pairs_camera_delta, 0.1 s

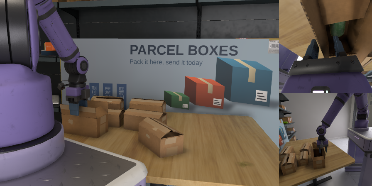R -253 74 1069, 0 98 19, 38 -17 91, 45. Camera 1135, 0 -98 -19

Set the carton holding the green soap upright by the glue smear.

position x=+1 y=+22 z=+5 rotation rx=+0.1 ry=+0.0 rz=+0.0
